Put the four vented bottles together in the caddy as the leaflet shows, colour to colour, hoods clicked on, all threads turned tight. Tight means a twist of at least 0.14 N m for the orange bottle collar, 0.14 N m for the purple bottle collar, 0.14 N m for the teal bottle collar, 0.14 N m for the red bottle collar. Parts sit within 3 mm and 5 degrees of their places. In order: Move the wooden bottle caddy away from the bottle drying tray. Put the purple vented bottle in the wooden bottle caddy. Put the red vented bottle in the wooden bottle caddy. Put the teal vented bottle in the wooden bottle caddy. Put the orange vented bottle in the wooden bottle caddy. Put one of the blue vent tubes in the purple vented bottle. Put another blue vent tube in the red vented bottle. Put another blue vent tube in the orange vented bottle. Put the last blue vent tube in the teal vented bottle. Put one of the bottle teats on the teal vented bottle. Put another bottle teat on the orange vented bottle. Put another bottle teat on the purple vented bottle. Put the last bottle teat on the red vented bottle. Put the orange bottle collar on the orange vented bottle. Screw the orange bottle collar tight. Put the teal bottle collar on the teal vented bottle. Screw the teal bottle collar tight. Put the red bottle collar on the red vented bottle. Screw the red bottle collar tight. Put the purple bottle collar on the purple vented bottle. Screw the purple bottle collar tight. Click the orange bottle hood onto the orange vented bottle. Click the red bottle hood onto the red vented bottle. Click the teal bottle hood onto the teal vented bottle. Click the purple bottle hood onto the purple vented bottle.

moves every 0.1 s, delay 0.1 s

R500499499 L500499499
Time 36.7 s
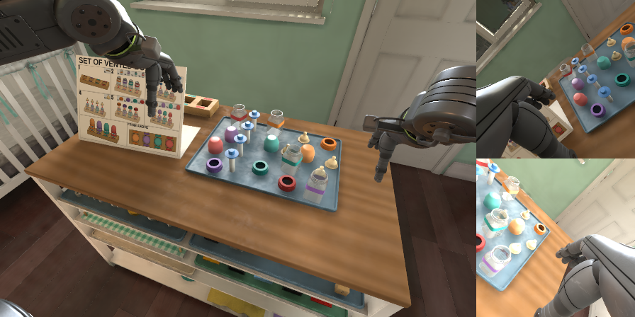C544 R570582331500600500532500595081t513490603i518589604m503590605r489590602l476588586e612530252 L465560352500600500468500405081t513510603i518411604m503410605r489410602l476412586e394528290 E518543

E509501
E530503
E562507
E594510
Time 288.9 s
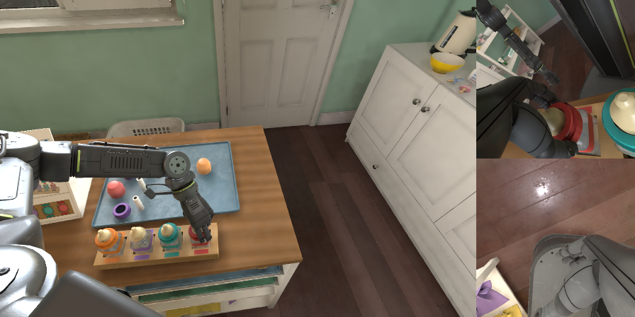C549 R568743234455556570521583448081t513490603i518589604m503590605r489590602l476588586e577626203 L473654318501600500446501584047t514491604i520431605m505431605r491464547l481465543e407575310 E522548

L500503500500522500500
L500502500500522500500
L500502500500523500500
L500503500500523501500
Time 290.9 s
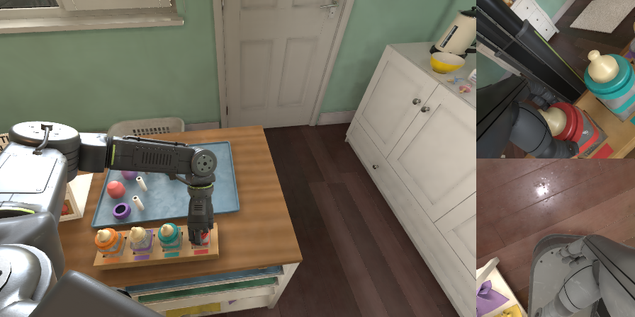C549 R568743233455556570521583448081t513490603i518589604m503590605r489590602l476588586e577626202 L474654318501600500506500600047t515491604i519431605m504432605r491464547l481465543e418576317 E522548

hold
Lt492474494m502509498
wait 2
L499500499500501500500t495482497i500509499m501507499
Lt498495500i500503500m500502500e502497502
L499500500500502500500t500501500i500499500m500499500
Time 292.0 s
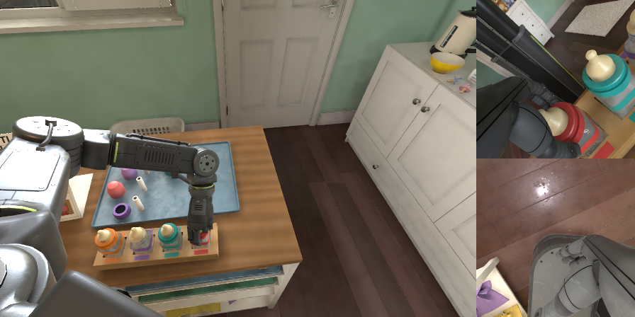C549 R568743233455556570521583448081t513490603i518589604m503590605r489590602l476588586e577626202 L474652317501600500510500600051t516494604i519429605m504430605r491464547l481465543e419571318 E522548

L495460503500476500500t498506500i500494500m501493500l500501503
L490464509500467500500t498504500i501496500r500502505l500501503
L484469515500463500500t498501500r500501503l501502505
L479477521499462500500r501502504l501501503
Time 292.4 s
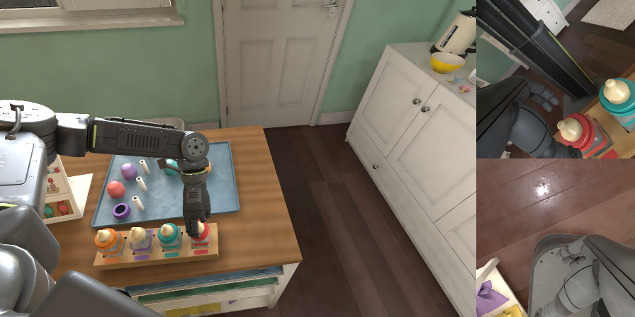C549 R568743233455556570521583448081t513490603i518589604m503590605r489590602l476588586e577626202 L472639320501600501483500598063t514499604i520423605m505424605r491465550l481466545e409564314 E522548

L476485525499461500500r501501503
L474493528500461500500l500500501
L473499529500461500500r500500502l500500501
L472504529500461500500r499500502l500501502
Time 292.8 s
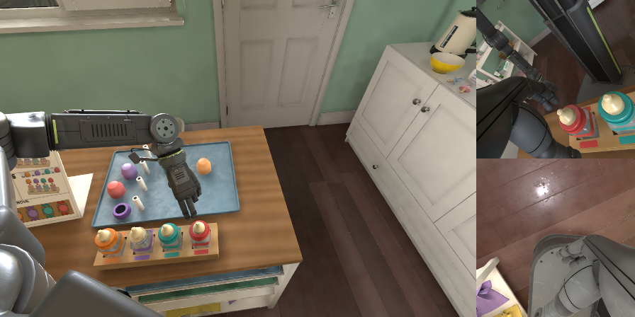C549 R568743233455556570521583448081t513490603i518589604m503590605r489590602l476588586e577626202 L464634328501600500441500581063t513499604i520423605m505423605r492467554l482467548e399562306 E522548

L472507528500461500500
L473510527500461500500
L474511527501461500500
L474513527501461500500
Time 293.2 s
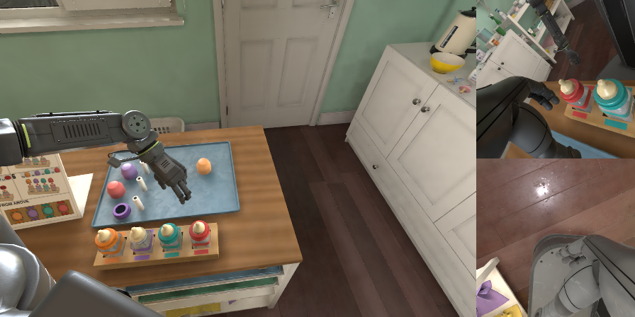C549 R568743233455556570521583448081t513490603i518589604m503590605r489590602l476588586e577626202 L455637338501600500411501546063t513499604i520423605m505423605r491467555l482467550e394562299 E522548

L474515527501461501500
L475517526500461500500
L476519525500461500500
L478521523501462500500e496498496
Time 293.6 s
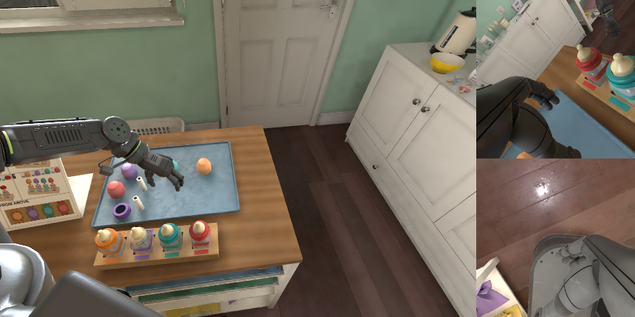C549 R568743233455556570521583448081t513490603i518589604m503590605r489590602l476588586e577626202 L447642348500600499400500503063t513499604i520423605m505423605r491467555l482467550e391562296 E522548

L480522520501464501500e499500498
L485520515501469501500
L490517510501476500500
L495511504501486500500
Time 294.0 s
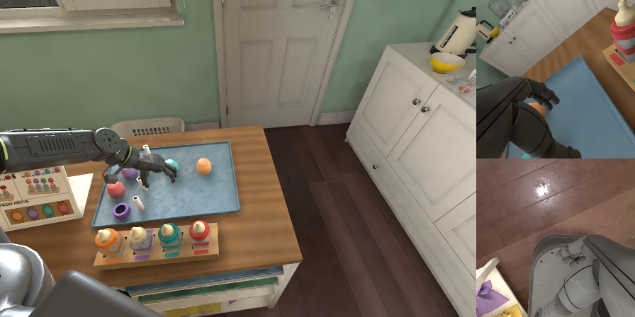C549 R568743233455556570521583448081t513490603i518589604m503590605r489590602l476588586e577626203 L440650355500600499407500463063t513499604i520423605m505423605r491467555l482467550e391562295 E522548

hold
hold
hold
L501499499
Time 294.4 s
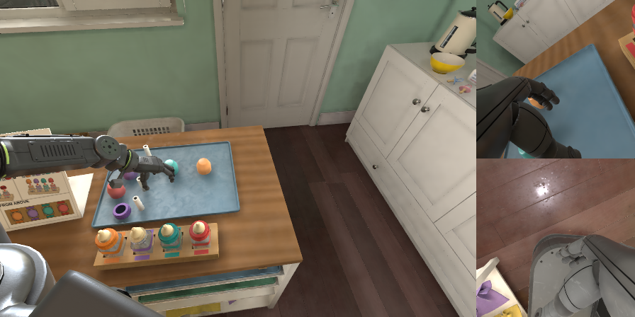C549 R568743233455556570521583448081t513490603i518589604m503590605r489590602l476588586e577626203 L439652356500600500411500455063t513499604i520423605m505423605r491467555l482467550e391563295 E522548

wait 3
L501499499
hold
hold
B500502505
B498509519
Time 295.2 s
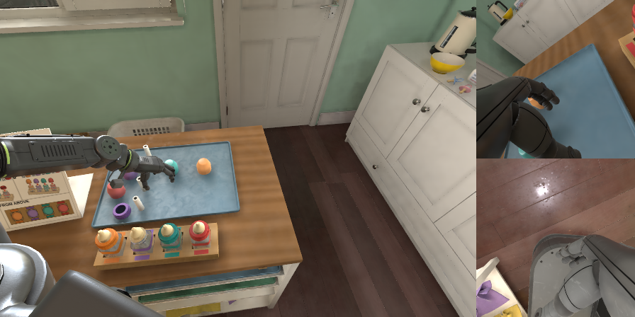C549 R568743233455556570521583448081t513490603i518589604m503590605r489590602l476588586e577626203 L439652356500600500411500455063t513499604i520423605m505423605r491467555l482467550e390563296 E522548

L500499499 B496517537
B495523548
B496524549
B497519540
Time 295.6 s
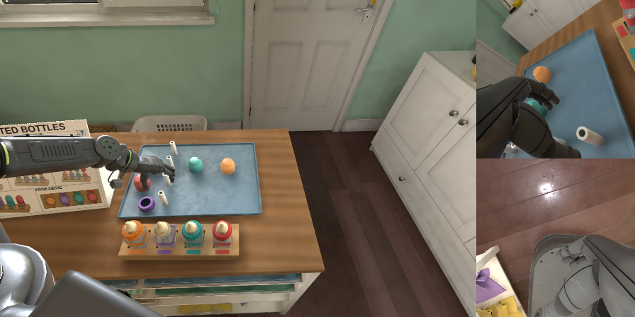C549 R569743233455556570521583448081t513490603i518589604m503590605r489590602l476588586e578626202 L440652356500600500411500455063t513499604i520423605m505423605r491467555l482467550e391563295 E522548

B498510523
hold
hold
hold
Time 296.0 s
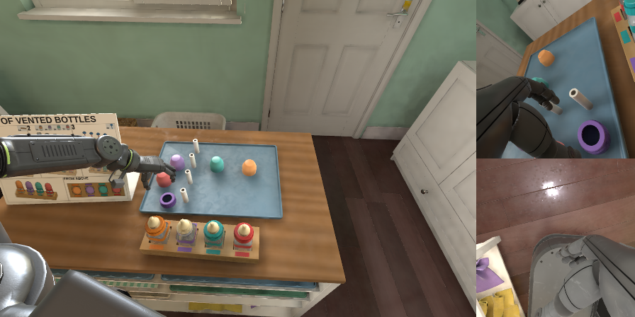C549 R569743233455556570521583448081t513490603i518589604m503590605r489590602l476588586e577626203 L440651356500600500411500455063t513499604i520423605m505423605r491467555l482467550e391563296 E522548

hold
hold
hold
hold
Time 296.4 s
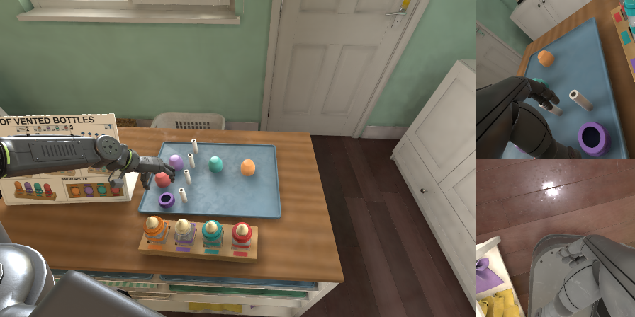C549 R569743233455556570521583448081t513490603i518589604m503590605r489590602l476588586e578626202 L440652356500600500411500455063t513499604i520423605m505423605r491467555l482467550e391563295 E522548

hold
L501510497
L500522496500499500500
L500532496
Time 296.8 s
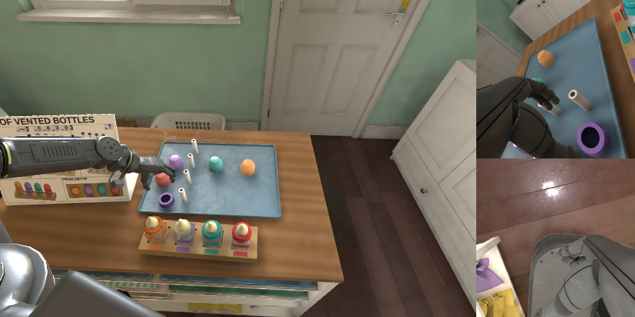C549 R568743233455556570521583448081t513490603i518589604m503590605r489590602l476588586e577626203 L440655356500600500411500455063t513499604i520423605m505423605r491467555l482467550e392564297 E522548

L500536496
L500537497
L500537498
L500533498
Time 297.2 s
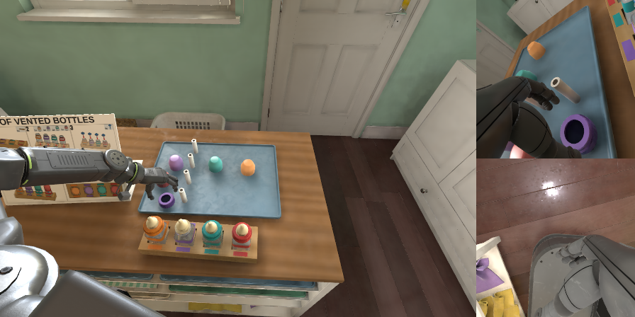C549 R568743233455556570521583448081t513490603i518589604m503590605r489590602l476588586e577626203 L440667355500600500411500455063t513499604i520423605m505423605r491467555l482467550e396571300 E522548

L500528498e509524501
L500518498e505517499
Le502510498
L500502499
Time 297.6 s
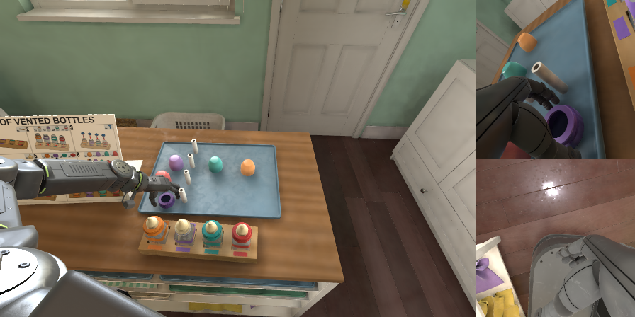C549 R568743233455556570521583448081t513490603i518589604m503590605r489590602l476588586e577626202 L440675355500600500411500455063t513499604i520423605m505423605r491467555l482467550e398577300 E522548

hold
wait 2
Lt499494500i500507500m500506500
Lt499488500i500512500m500511500
Lt500488500i500513500m500512500
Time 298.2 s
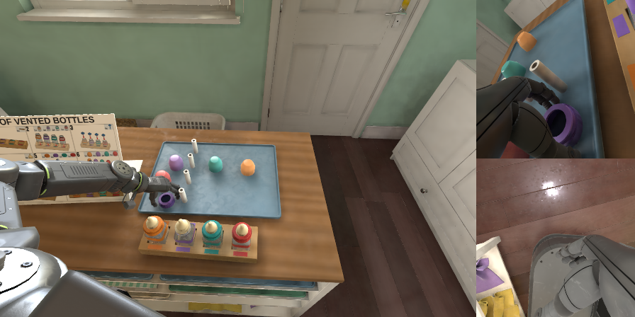C549 R568743233455556570521583448081t513490603i518589604m503590605r489590602l476588586e577626202 L440675355500600500411500454057t513496604i520427605m505426605r491467555l482467550e398577300 E522548

Lt500489500i500505500m500510500
Lt501492500m500502500r500499499
Lt501482498i499507499m500505498r500500498l501500498
Lt502474495i499511498m500509497r500500497
Lt502475496
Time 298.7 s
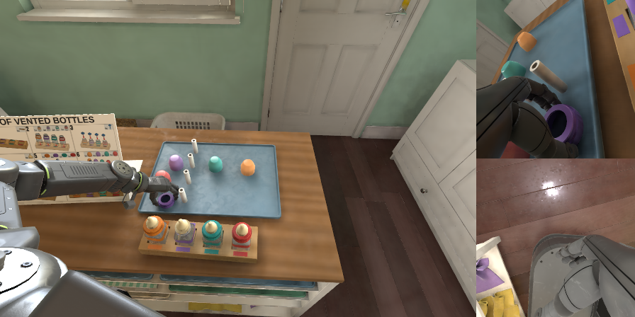C549 R568743233455556570521583448081t513490603i518589604m503590605r489590602l476588586e577626202 L440675355500600500411500454048t513492605i520431605m505431605r491466554l482467549e398577300 E522548

L501491499500499500500t502474495i498515498m500513497r500500498l501500498
L501476498t502475495r500500498
L503457495500497500500r500500498l501500498
L506440490500496500500
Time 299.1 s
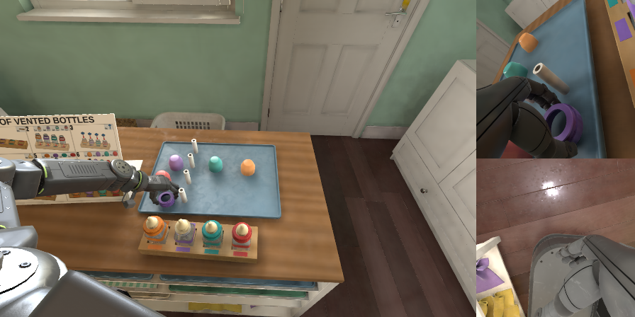C549 R568743233455556570521583448081t513490603i518589604m503590605r489590602l476588586e577626202 L440671354500600500411500454047t513491605i520432605m505431605r491467552l483467547e395572298 E522548

L512432481500495500500i499514498r500500498l500500498
L519431471500494500500
L527438459500494500500
L533449450500493500500r500499498l500499499
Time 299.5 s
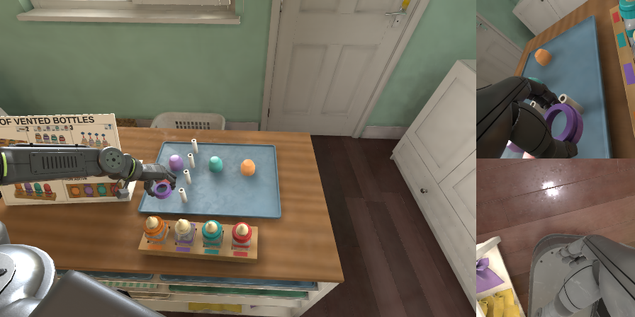C549 R568743233455556570521583448081t513490603i518589604m503590605r489590602l476588586e577626202 L444649348499600500414500449047t513491604i520432605m505431605r492467550l482467545e386560289 E522548

L538463443500493500500
L541476439500494499500
L539489444500495499500
L532501454500496499500r500499499l500499499
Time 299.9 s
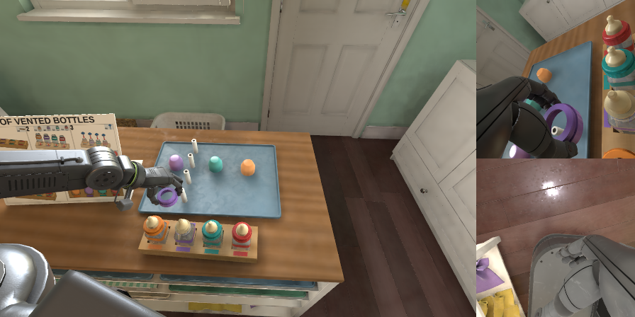C549 R568743234455556570521583448081t513490603i518589604m503590605r489590602l476588586e577626203 L456637330499600501418499442047t513491604i520432605m505431605r492466548l482466544e382557282 E522548

L521506469
L511505483499498499500
L505502493
hold
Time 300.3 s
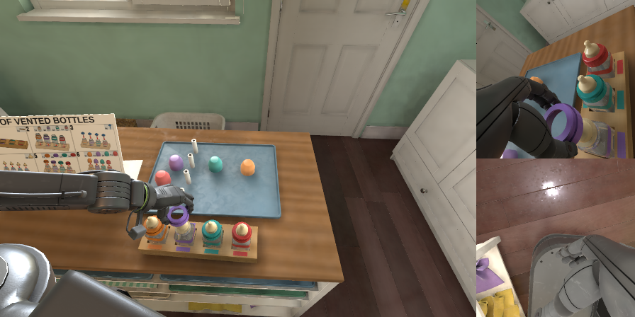C549 R568743233455556570521583448081t513490603i518589604m503590605r489590602l476588586e577626203 L463638320500600500420500440047t513491604i520432605m505431605r492465547l482465543e383558283 E522548

hold
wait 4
L499500499
hold
hold
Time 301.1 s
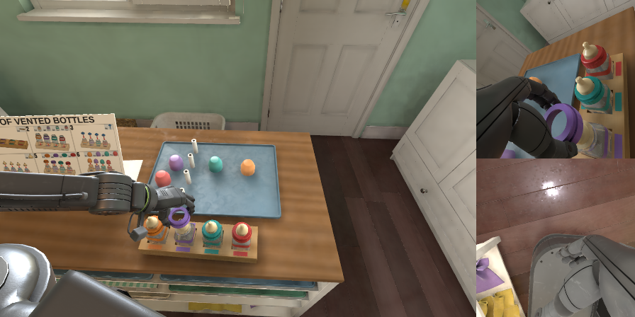C549 R568743233455556570521583448081t513490603i518589604m503590605r489590602l476588586e577626203 L463639319500600500420500439047t513491604i520432605m505431605r492465547l482465543e383558283 E522548

hold
L500511500
L501521500
L501527499
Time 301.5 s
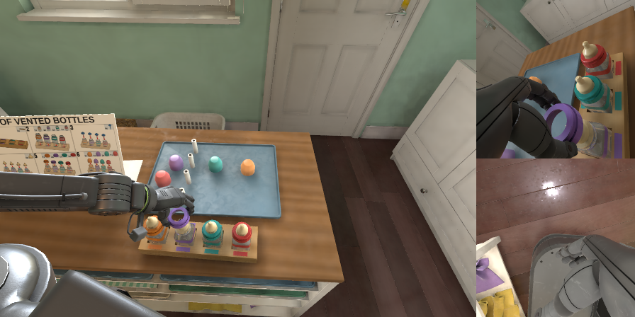C549 R568743234455556570521583448081t513490603i518589604m503590605r489590602l476588586e577626203 L462641320500600500421500439047t513491604i520432605m505431605r492465547l482465543e384559285 E522548

L501524499
L500516499
hold
hold
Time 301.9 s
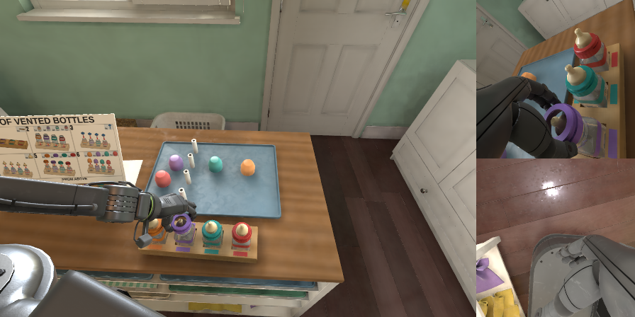C549 R568743233455556570521583448081t513490603i518589604m503590605r489590602l476588586e577626203 L463648320500600500420500439047t513491604i520432605m505431605r492465547l482465543e386561288 E522548

hold
hold
L500501499
L501502498
L501504498
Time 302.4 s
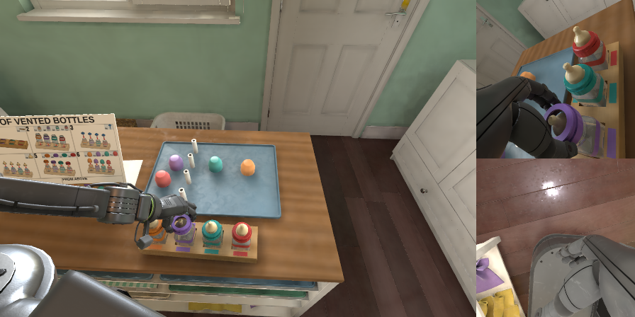C549 R568743233455556570521583448081t513490603i518589604m503590605r489590602l476588586e577626203 L463649320500600500420500439047t513491604i520432605m505431605r492465547l482465543e386561288 E522548

L500505499
L500505499
L500505499
L500505499
